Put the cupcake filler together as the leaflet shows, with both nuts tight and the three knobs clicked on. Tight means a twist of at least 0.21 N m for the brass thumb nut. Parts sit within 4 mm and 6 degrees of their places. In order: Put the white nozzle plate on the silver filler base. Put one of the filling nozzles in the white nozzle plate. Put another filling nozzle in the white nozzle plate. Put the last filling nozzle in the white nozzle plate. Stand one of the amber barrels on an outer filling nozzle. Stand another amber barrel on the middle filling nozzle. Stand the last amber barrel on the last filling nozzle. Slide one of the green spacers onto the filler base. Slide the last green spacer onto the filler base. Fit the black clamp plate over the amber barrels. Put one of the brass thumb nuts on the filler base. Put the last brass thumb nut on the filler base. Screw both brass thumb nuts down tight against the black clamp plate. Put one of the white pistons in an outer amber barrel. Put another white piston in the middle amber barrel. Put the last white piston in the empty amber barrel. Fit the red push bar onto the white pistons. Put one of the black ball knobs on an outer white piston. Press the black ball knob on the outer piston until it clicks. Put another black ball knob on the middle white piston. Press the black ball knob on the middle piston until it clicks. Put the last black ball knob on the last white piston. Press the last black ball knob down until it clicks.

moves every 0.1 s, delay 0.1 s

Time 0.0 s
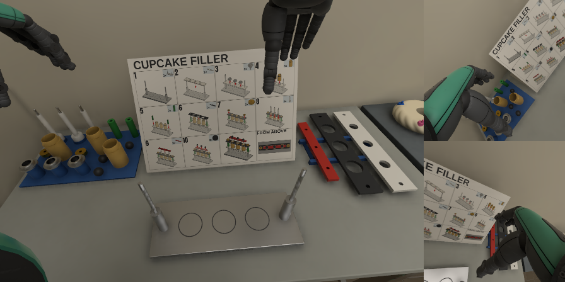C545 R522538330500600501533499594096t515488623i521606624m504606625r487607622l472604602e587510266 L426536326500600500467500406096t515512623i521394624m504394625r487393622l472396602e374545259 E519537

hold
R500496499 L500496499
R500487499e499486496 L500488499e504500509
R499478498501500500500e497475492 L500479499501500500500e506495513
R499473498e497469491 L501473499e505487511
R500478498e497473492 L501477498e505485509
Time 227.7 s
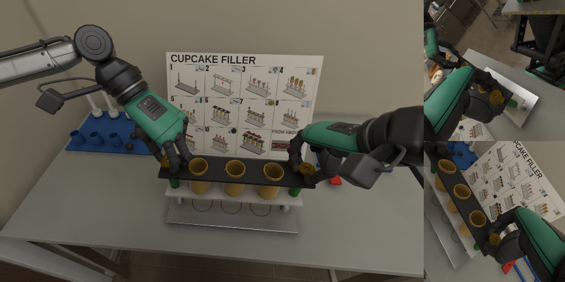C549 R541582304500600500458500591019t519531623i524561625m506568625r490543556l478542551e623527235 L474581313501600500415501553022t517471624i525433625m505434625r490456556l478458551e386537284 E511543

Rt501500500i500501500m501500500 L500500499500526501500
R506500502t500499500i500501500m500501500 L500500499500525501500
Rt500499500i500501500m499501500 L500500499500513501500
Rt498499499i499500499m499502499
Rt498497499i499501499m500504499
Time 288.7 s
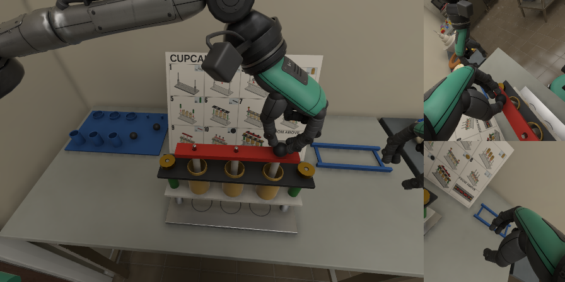C549 R582578301500600500507500600038t515520624i524573625m507573625r490540566l479539560e624538204 L526563308500600500404500528012t515467624i523441625m506440625r490460566l478461560e422527309 E511543

Lt502482494i499509497m499509496
L500503499t501493498i499503499m500505498r500500497
L499508500t500503500i500499500m500499501r500500497l500500498
L499511500t500505501r500500497l500500498
L499514500m500496502r500500497l500500498
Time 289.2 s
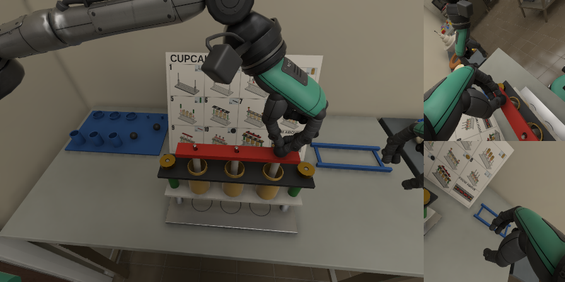C548 R582578301500600500507500600038t515520624i524573625m507573625r490540566l479539560e624538204 L526563308500600500404500528000t516459622i523445624m506448622r490460562l479461556e422528310 E511543

L499516500t500503501l500499498
R500500501 L499517500t500501501i500501500r500499498
hold
L499515501r499499500
L499509501r499500501l500500501
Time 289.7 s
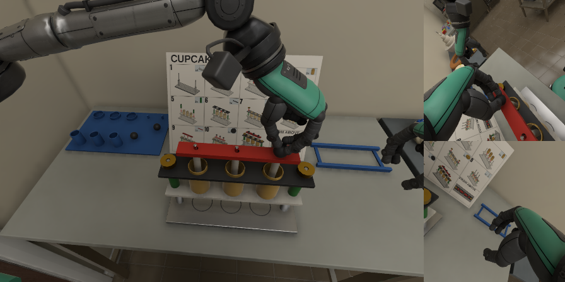C548 R582578301500600500507500600038t515520624i524573625m507573625r490540566l479539560e624538204 L526564308501600501404501528001t515462622i523444625m506448620r490459559l479460553e422528310 E511543

L499504501
L499503501r500500501
Lt500499500m501496503
L499503500
Li499503499m500497503r500499498l501500499
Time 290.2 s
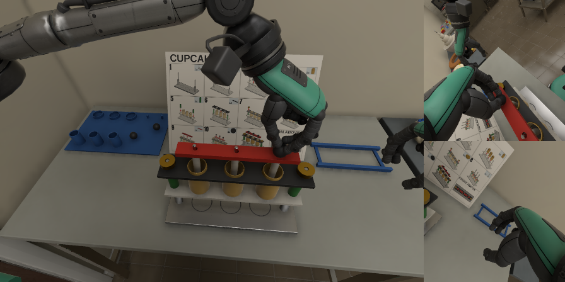C549 R582578301500600500507500600038t515520624i524573625m507573625r490540566l479539560e624538204 L526563308500600500404500528000t516461622i524443625m506448621r490459560l478460554e422528309 E511543

Li499502499m500497503r500499499
Lt500504501i500499500m500494504r500500501l501500500
Lt499510502i501492501m501487504l500500503
Lt499514502i501488501m501483504r500503504l500501504
Lm501483504r500502504l500500503
Lm500484505l500500502
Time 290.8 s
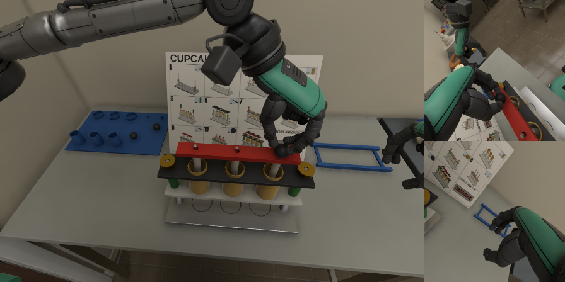C549 R582578301500600500507500600038t515520624i524573625m507573625r490540566l479539560e624538204 L526563308500600500404500528014t515469624i524437625m506443621r490460561l478460556e422528309 E511543

Lm500492502r500500502l500500502
Lm499500500
L500500499r500499501
L500504500m500502500r500499501l501501501
L500509500
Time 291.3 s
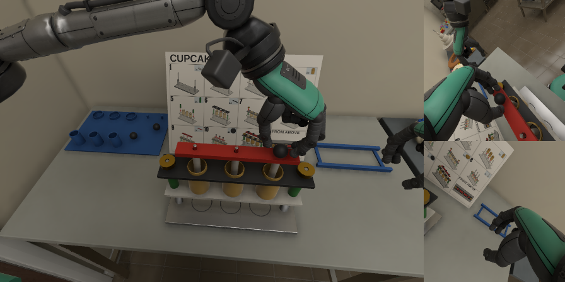C549 R582578301500600500507500600038t515520624i524573625m507573625r490540566l479539560e624538204 L526564308500600500404500528029t515475624i524432626m506430625r490461565l478460559e422529309 E511543

hold
Lm500501500
hold
hold
Lt500495500i500506500m500506500
hold
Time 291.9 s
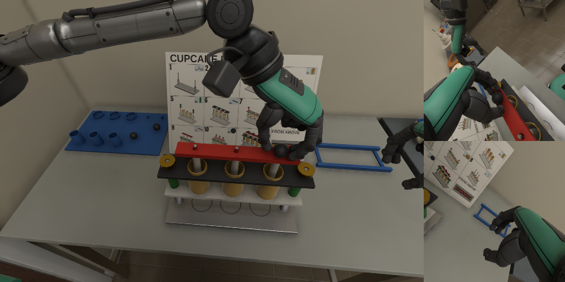C549 R582578301500600500507500600038t515520624i524573625m507573625r490540566l479539560e624538204 L526566308500600500404500528028t515475625i524432626m506432626r490460566l479461560e422530309 E511543

Lt500499500i499501500m500501500
Lt501494499i499502499m500502499r500500499l500500499
Lt501489497i499505498m500504498r500500497l500500497
Lt501487496i499507498m500506497
L500499500r500500497l501500497
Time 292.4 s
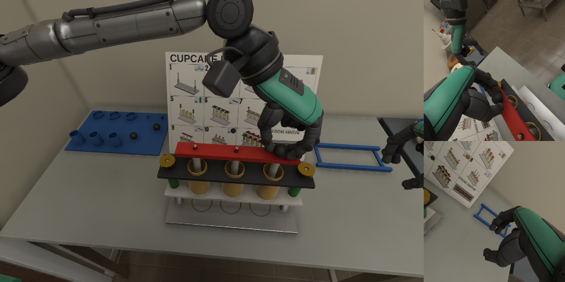C549 R582578301500600500507500600038t515520624i524573625m507573625r490540566l479539560e624538204 L526567308500600500404500528019t515470624i524436625m506436625r490460564l479461558e422530309 E511543

L500496500i499507498m500506498r500500497l501499497
L500495500
Lr500500497l500500498
Lr500500497l500500498
hold
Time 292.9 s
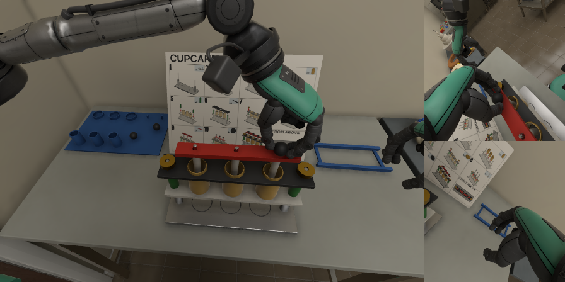C549 R582578301500600500507500600038t515520624i524573625m507573625r490540566l479539560e624538204 L526565308500600500404500528018t515470624i524436625m506437625r490460560l479460554e422529309 E511543

Lr500499498l500499498
L500501499
L499504499
L499505500r499499499l500499499
L500503500
hold
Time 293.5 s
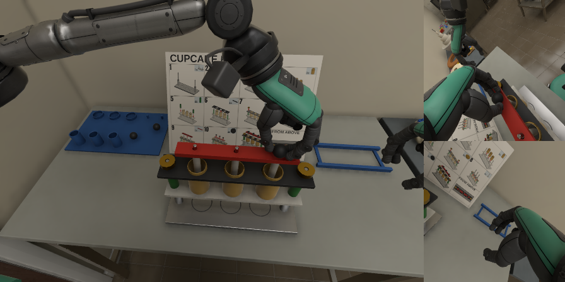C549 R582578301500600500507500600038t515520624i524573625m507573625r490540566l479539560e624538204 L526567308500600500404500528018t515470624i524436625m506437625r490459557l478459552e421530309 E511543

Lr500498499
hold
Lt500494499i500503499m500503499r500499500
Lt500499500i500500501m500500501r500501500
Lt500501500i500499500m500499500
Lt500501500i500498500m500498500r500501500
Lt500502499i500498499m500498499
Lt500503500i500497500m500497500
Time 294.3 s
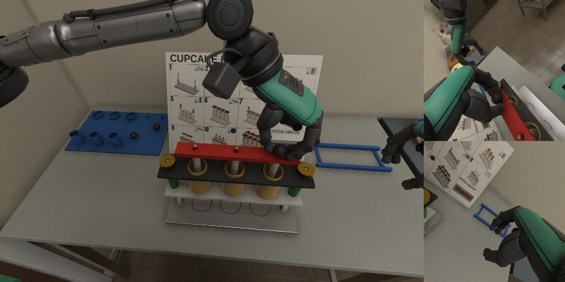C549 R582578301500600500507500600038t515520624i524573625m507573625r490540566l479539560e624538204 L526567308500600500404500528022t515472624i524434625m506435625r490459556l478458551e422530309 E511543

Lt500507500i500494500m500493500r500502502l500501503
Lr500501506
Li500496500r500500505
Lm500498500r500500503l501502503
L500496500r500500502l501502503e498494499
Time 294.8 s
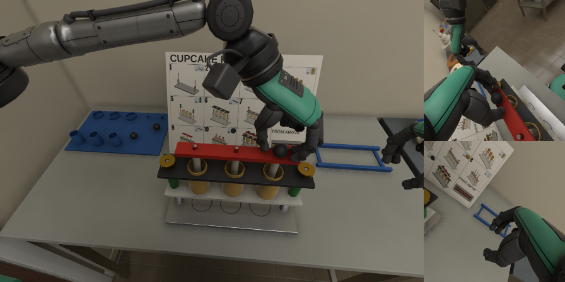C549 R582578301500600500507500600038t515520624i524573625m507573625r490540566l479539560e624538204 L526567308500600500404500528036t515478624i524428625m506428625r490460561l478460554e422530309 E511543

L500489500r500500502l501501503
L500477500r500500502
L500463500r500500502l500500502
L500452501r500500502
L500446501r500500502l500500502e507477499
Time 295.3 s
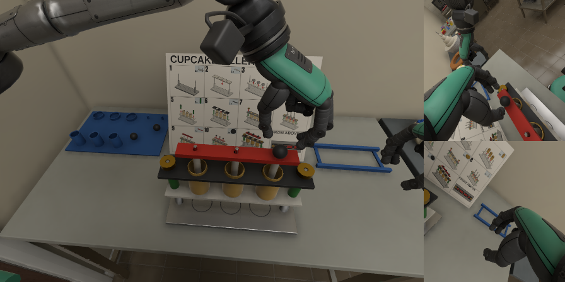C548 R582578301500600500507500600038t515520624i524573625m507573625r490540566l479539560e624538204 L526556308500600500404500528037t515479624i524427625m506427625r490460565l479461558e422526309 E511543

L500444501e509473498
L500444502e511474497
L495448506
L487456513
L479472521500495500500
